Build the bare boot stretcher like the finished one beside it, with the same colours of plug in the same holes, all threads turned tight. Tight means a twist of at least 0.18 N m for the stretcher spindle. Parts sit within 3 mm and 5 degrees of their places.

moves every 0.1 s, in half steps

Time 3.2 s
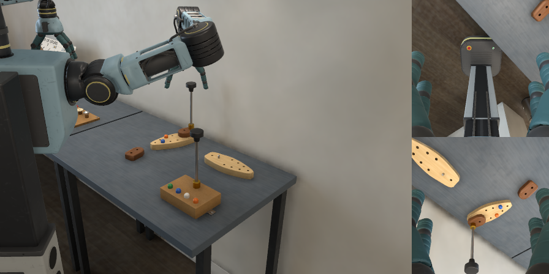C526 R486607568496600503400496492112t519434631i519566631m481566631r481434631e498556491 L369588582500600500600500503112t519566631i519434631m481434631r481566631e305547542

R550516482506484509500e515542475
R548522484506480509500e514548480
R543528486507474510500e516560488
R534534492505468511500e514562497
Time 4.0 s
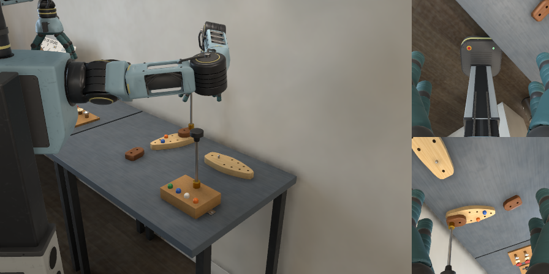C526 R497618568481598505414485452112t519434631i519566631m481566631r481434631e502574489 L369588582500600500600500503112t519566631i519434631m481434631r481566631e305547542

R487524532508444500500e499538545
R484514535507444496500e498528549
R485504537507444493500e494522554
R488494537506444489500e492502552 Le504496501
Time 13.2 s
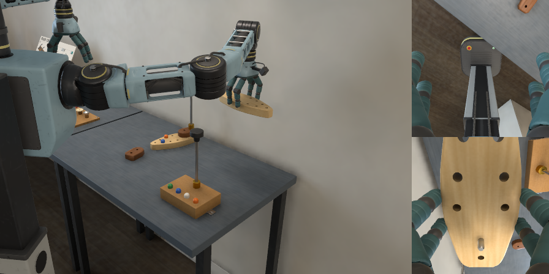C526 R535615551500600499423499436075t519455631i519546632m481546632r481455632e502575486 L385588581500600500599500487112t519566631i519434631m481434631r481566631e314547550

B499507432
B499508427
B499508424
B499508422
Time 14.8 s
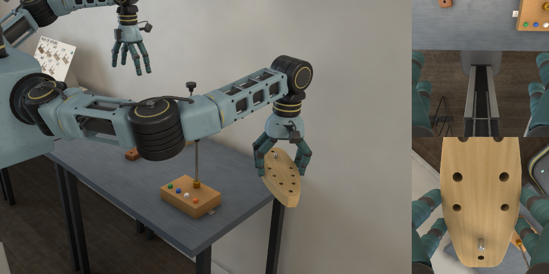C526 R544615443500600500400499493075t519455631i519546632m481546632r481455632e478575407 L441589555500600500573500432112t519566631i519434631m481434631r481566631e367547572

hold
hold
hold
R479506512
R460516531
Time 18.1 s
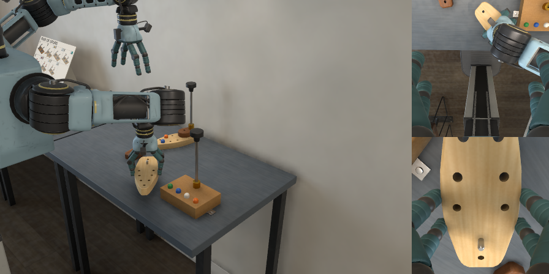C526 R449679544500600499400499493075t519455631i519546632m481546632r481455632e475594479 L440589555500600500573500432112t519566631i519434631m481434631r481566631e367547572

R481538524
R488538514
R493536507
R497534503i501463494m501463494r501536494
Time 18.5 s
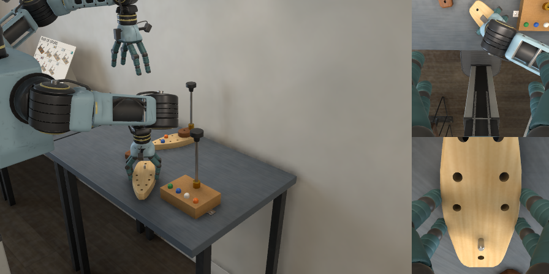C526 R447686548500600500400500493075t519455631i519546632m481546632r481455632e471599483 L440589555500600500573500432112t519566631i519434631m481434631r481566631e367547572

R499522501
hold
Rt499523498i501464495m501463495r501535495
R499514499
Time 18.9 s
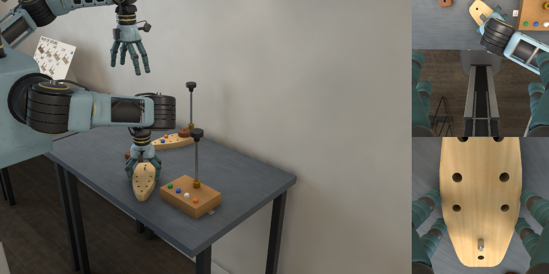C526 R447687548500600500400500493075t519455631i519546632m481546632r481455632e470600483 L440588555500600500573500432112t519566631i519434631m481434631r481566631e367547572

hold
R499516499t500517499i500473498m500472498r500527498
R499514499t500506500i500491500m500491500r500509500
Rt500499500i500501500m500501500r500499500
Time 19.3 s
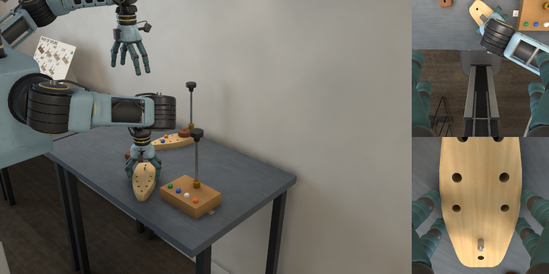C526 R447687548500600500400500493076t519454631i519547631m481547631r481454632e470600483 L440588555500600500573500432112t519566631i519434631m481434631r481566631e367547572

R499512499t500497500i500503500m500503500r500497500
R499502499t500495500i500505500m500505500r500495500
R499476499t500487500i500512500m500512500r500488500
R499454496t500503501i500496500m500496500r500504500
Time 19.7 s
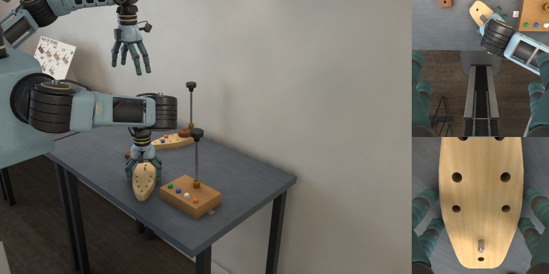C526 R447687548500600500400500493092t519446631i519554632m481554632r481446632e471600483 L440589556500600500573500432112t519566631i519434631m481434631r481566631e367547572

R506436489500504500500t500512500i500490499m500490499r500510499
R514432478500512500500t500511499i500490499m500490499r500510499e529456475
R530438462500524500500t500510499i500490499m500490499r500510499
R543448447499534499500t500511500i500488500m500488500r500511500
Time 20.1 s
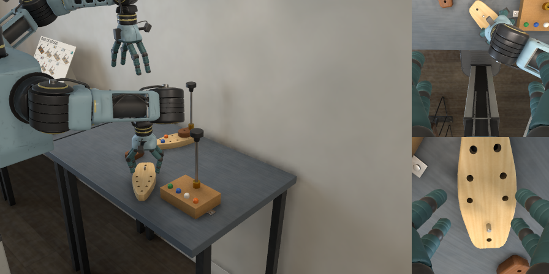C526 R451675544500600501400500502067t519459631i519543631m481543631r481458631e476593478 L440588555500600500573500432112t519566631i519434631m481434631r481566631e367547572

R550456437499540499500t500512500i500488500m500488500r500512500
R552460433499542501500t500512500i500488500m500488500r500512500
R553460431499544501500t500512500i500488500m500488500r500512500
R555460433499544501500t500511500i500488500m500488500r500512500
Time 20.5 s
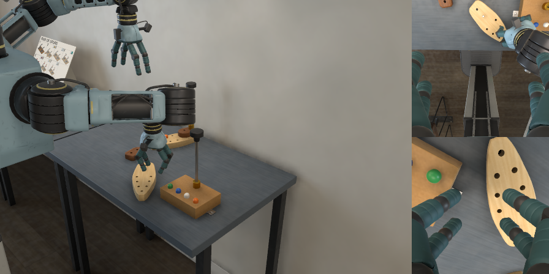C526 R460668532500600501404500528038t519474631i519529631m481529631r481472631e483588466 L440588555500600500573500432112t519566631i519434631m481434631r481566631e367547572

R553462434499544499500t500505500i500489500m500489500r500507500
R553466434499542499500t500504500i500495500m500495500r500505500
R549482436497542500500t500501500
R548502440499542501500t500510497i500488496m500488496r500514496
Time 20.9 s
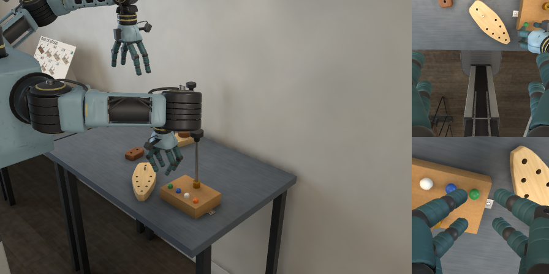C526 R470663521500600500414500552026t519480631i519522631m481522631r481478631e487585451 L440588555500600500573500432112t519566631i519434631m481434631r481566631e367547572

R542528445500540500500t500501500i500499500m500499500r500501500
R536548454500534500500t500506498i500490497m500490497r500510497
R523554469499524499500t500496502i500504502m500504502r500496502e500512483
R512548483t500497501r500497501
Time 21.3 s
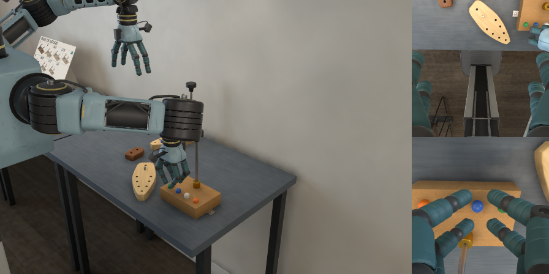C526 R476671514500600500426500567017t519483630i519516630m481516630r481484630e487587444 L441589555500600500573500432112t519566631i519434631m481434631r481566631e367547572

R503530494
hold
R497502500500500500500i500501500m500501500
hold
hold
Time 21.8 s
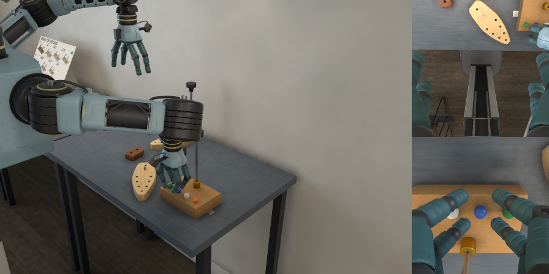C526 R477674513500600500427500568023t519480631i519520631m481520631r481481631e487588444 L440588555500600500573500432112t519566631i519434631m481434631r481566631e367547571

hold
hold
hold
R499500499
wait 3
R496510501
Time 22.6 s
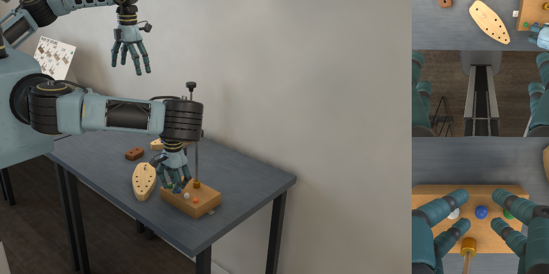C526 R477674513500600500427500568023t519480631i519520631m481520631r481481631e487588444 L440589555500600500573500432112t519566631i519434631m481434631r481566631e367547572

R496522501
R496528501
R497526500
R497518500
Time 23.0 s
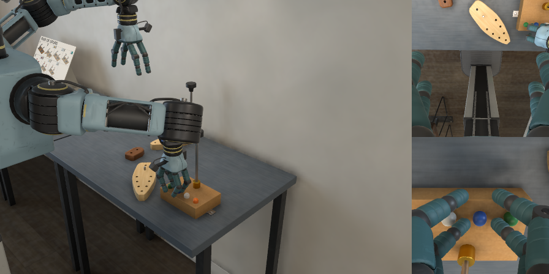C526 R477679513500600500427500568023t519480631i519520631m481520631r481481631e487590446 L440589555500600500573500432112t519566631i519434631m481434631r481566631e367547572

R497510500t500505500i500495500m500495500r500504500
R497504500
R499504499t500505500i500495500m500495500r500504500
Rt500505500i500495500m500495500r500505500
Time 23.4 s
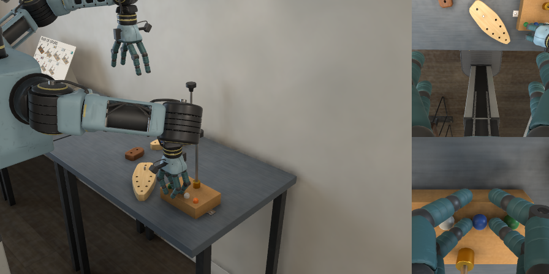C526 R476680514500600500427500568014t519485631i519516631m481517631r481483631e487590446 L440588555500600500573500432112t519566631i519434631m481434631r481566631e367547572

Rt500505500i500495500m500495500r500499500
Rt500505500i500495500m500495500r500499500
Rt500505500i500495500m500494500r500499500
Rt500505500i500495500
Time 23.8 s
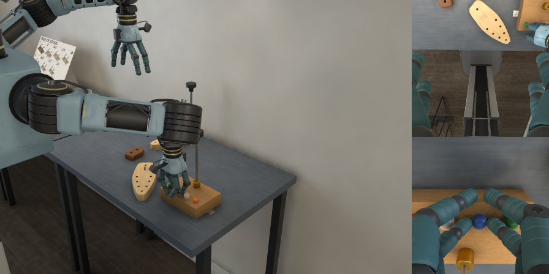C526 R476680514500600501426500568003t519491631i519510631m481515632r481482631e487590446 L440588555500600500573500432112t519566631i519434631m481434631r481566631e367547572

Rt500505500i500495500m500494500
Rt500501500i500499500m500497499r500502500
R499502496t500503498i500495497m500493497r500507498
R499492496t500505497i500491495m500489495r500512496
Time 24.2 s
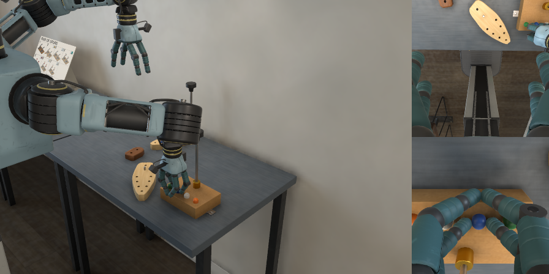C526 R476680514500600501426500568000t519494631i519508631m481514631r481482631e487590446 L440589555500600500573500432112t519566631i519434631m481434631r481566631e367547572

R499478496r500511496
R499460499t500501499i500497498m500495498r500505498
R497450500i500497499
R489442503500496500500i500498499
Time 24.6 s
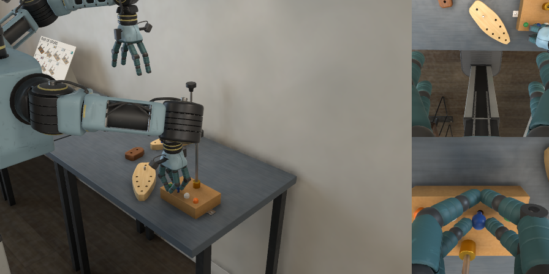C526 R477675513500600500427500568000t519494630i519507630m481513631r481483631e487588444 L441589555500600500573500432112t519566631i519434631m481434631r481566631e367547571

R479436510500492500500
R454438519500480500500i500497498
R433444532500468500500i500497498
R417468538500460500500i500497499e496486557
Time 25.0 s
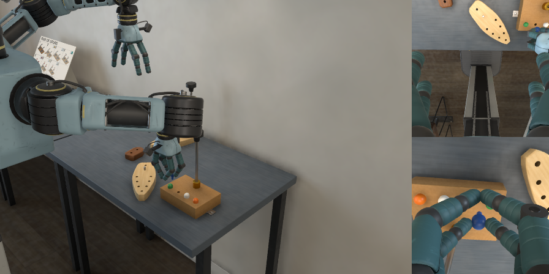C526 R470664516500600500420500560000t519494630i519507630m481513631r481483631e487585445 L441588555500600500573500432112t519566631i519434631m481434631r481566631e367547571

R413494540500458500500
R415524538500460500500
R422546534500462500500
R439556526500470500500
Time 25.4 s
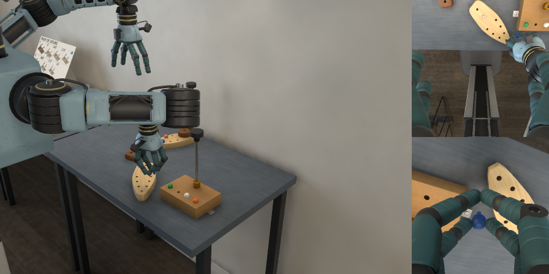C526 R455666523500600500407500538000t519494630i519507630m481513631r481483631e485586458 L440589555500600500573500432112t519566631i519434631m481434631r481566631e367547572

R459556518500478500500
R476550510
R487544504501494501500
R494530500
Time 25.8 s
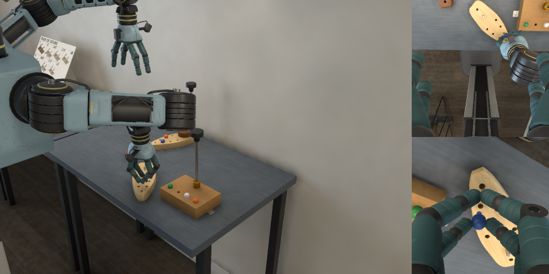C526 R450676526500600500404500528000t519494630i519507630m481513631r481483631e483591464 L440589555500600500573500432112t519566631i519434631m481434631r481566631e367547572

hold
hold
hold
R497504500
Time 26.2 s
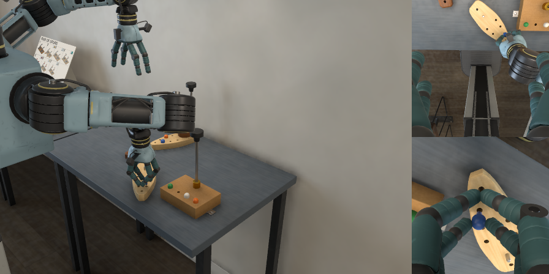C526 R450678526500600500404500528000t519494630i519507630m481513631r481483631e483592464 L440588555500600500573500432112t519566631i519434631m481434631r481566631e367547572

R497510500
R497516500
R499516499
hold
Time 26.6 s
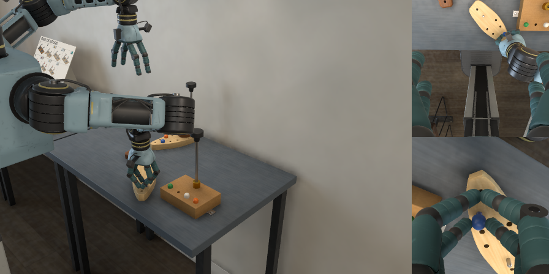C526 R450680526500600500404500528000t519494630i519507630m481513631r481483631e482593464 L440588555500600500573500432112t519566631i519434631m481434631r481566631e367547572

hold
hold
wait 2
R499498499t500498500i500500499m500497499r500504499
R499488499t500492501i500507501m500502500r500501500
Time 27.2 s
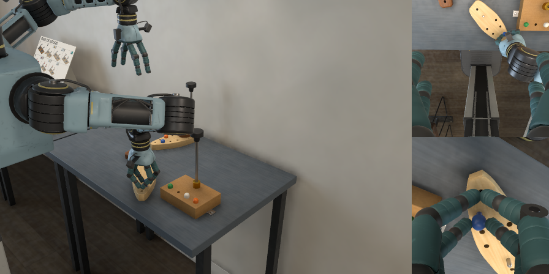C526 R450680526500600501404500528000t519492630i519507630m481513631r481483631e482593464 L440589555500600500573500432112t519566631i519434631m481434631r481566631e367547572

R501478499t500497501i500502501m500501500r500499500
R500476500t500504499i500495498m500494498r500505498
Rt500508498i500490497m500490497r500509497
Rt500507497i500490496m500490496r500510497
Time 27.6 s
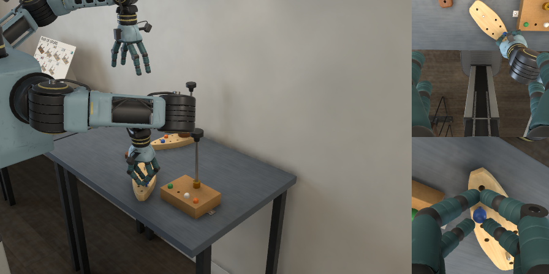C526 R450677526500600500404500528000t519493630i519506630m481508629r481488629e483592463 L440588555500600500573500432112t519566631i519434631m481434631r481566631e367547572

R499502499t500498501i500503501m500499501r500502501
R499510499t500497501r500500502
R500518497m500504503r500500502
R499522496i500502501
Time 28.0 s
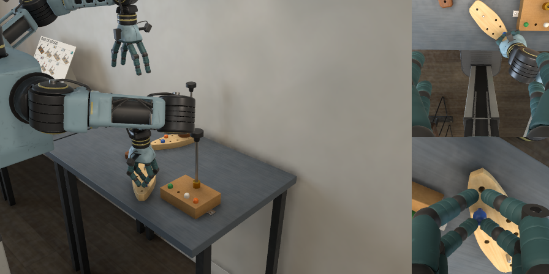C526 R450679526500600501404500528002t519491631i519509631m481508630r481490630e483593464 L440588555500600500573500432112t519566631i519434631m481434631r481566631e367547572

R499526496r500501501
R499530496r500501501e496506510
R501534496m500502502e494510511
R501534496r500500502
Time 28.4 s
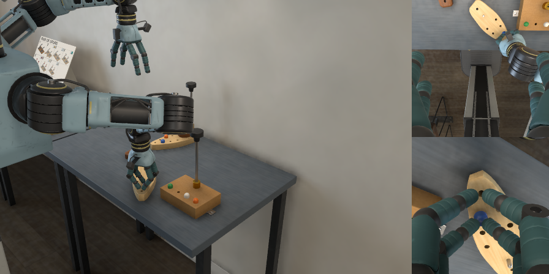C526 R450681526500600502404500528003t519491631i519510631m481509630r481491630e482593464 L440588555500600500573500432112t519566631i519434631m481434631r481566631e367547572

R501532496
R500526494m500501502
Rr500500502
Rm500502503
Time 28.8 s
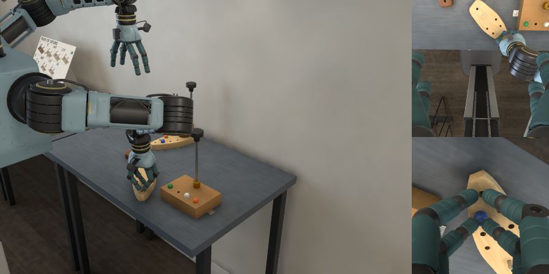C526 R450682526500600503404500528003t519491631i519510631m481509630r481490631e482594464 L440588555500600500573500432112t519566631i519434631m481434631r481566631e367547572

hold
hold
R500504494
R500482494t500494500i500506500m500510503r500494501
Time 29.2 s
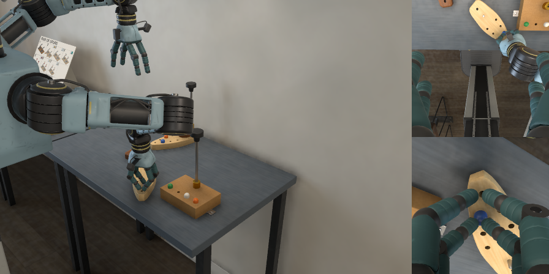C526 R450681526500600502404500528003t519490631i519510631m481509631r481490632e483594464 L440589555500600500573500432112t519566631i519434631m481434631r481566631e367547572

R502458493t500489500i500511500m500516503r500488501
R506438492i500510500m500517502r500487500
R527442476t500494500m500507499r500493499
R554458461499498499500m500500498r500498499
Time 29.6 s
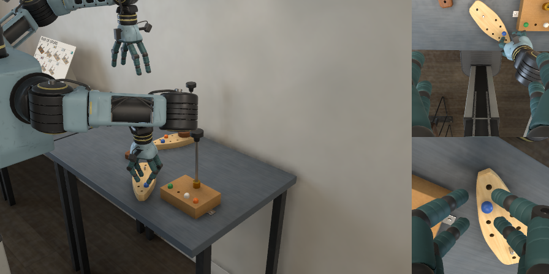C526 R453673523500600501404500528023t519480631i519520631m481523633r481479632e484589460 L440588555500600500573500432112t519566631i519434631m481434631r481566631e367547572

R580478447497496500500
R594490439
R600494436500496500500e508484420
R599494435500496500500m500499500e504484421
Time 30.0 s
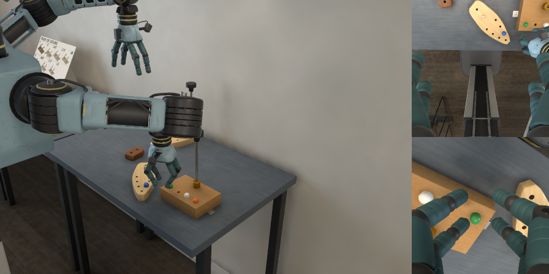C526 R470670513499600501403499525024t519480631i519520631m481521631r481479631e487586446 L441588555500600500573500432112t519566631i519434631m481434631r481566631e367547572

R599494435e500488425
R596496435499496499500e497490433
R590498441
R579504449499496499500
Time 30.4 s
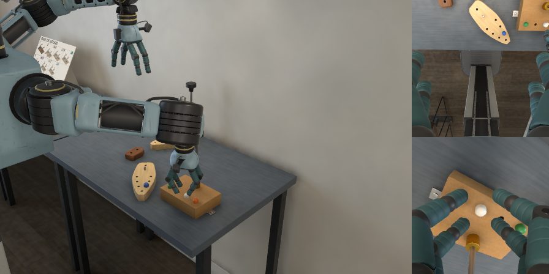C526 R488670502499600501403499523024t519480631i519520631m481520631r481479631e487584433 L440588555500600500573500432112t519566631i519434631m481434631r481566631e367547572

R554518464
R530528479
R510524490
hold
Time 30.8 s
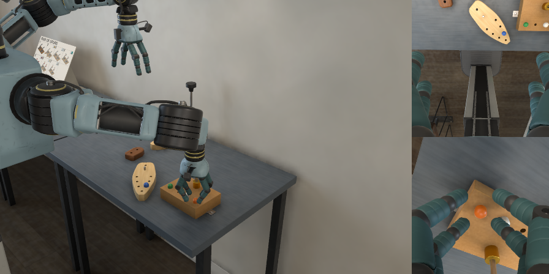C526 R494674498499600500403499522024t519480631i519520631m481520631r481479631e486585430 L441588555500600500573500432112t519566631i519434631m481434631r481566631e367547572

R497502500
hold
hold
R497510503
R497522503
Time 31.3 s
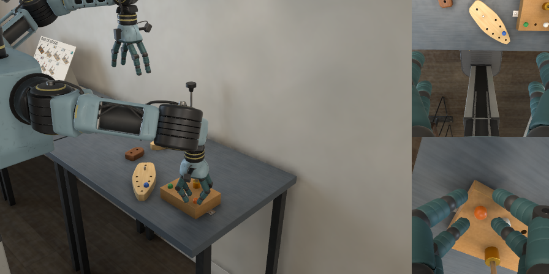C526 R494675498500600500403500522024t519480631i519520631m481520631r481479631e486586430 L440588555500600500573500432112t519566631i519434631m481434631r481566631e367547572

R496530501
R496528501
R497518500
R497510500t500505500i500495500m500494500r500506500
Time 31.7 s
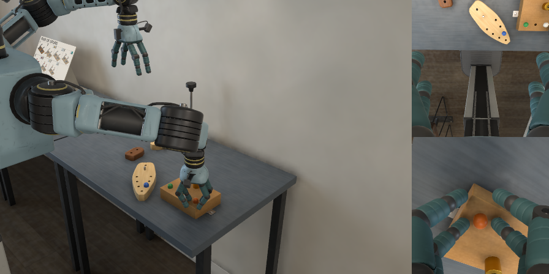C526 R494680499500600500403500522024t519480631i519520631m481520631r481480631e486587432 L441588555500600500573500432112t519566631i519434631m481434631r481566631e367547572

hold
R497504500t500505500i500495500
Rt500505500i500495500m500494500r500506500
Rt500505500i500495500m500494500r500506500
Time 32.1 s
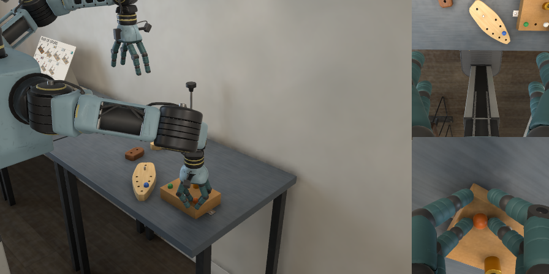C526 R493680499500600500403500522012t519486631i519514631m481516632r481484632e486588432 L440588555500600500573500432112t519566631i519434631m481434631r481566631e367547572

Rt500505500i500495500m500496500r500504500
Rt500505500i500495500m500499499r500501499
Rt500505500i500495500
Rt500505500i500495500
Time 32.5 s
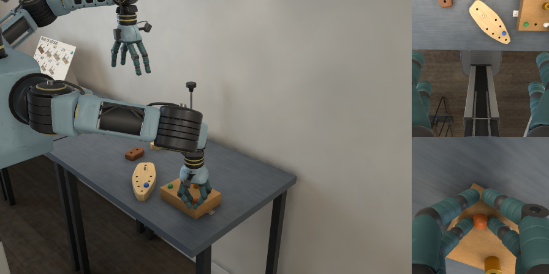C526 R493680499500600500403500522000t519492631i519509631m481516631r481484631e486588432 L440589555500600500573500432112t519566631i519434631m481434631r481566631e367547572

R499502499t500503500m500498500r500502500 L497502503t500494500i500506500m500506500r500494500
R497490500t500502499i500495498m500493498r500507498 L496520510t500488500i500512500m500512500r500488500
R497474500t500505497i500491495m500488496r500512496 L491544520500498500500t500488500i500512500m500512500r500488500
R497454500 L485572534500496500500t500489500i500511500m500511500r500489500
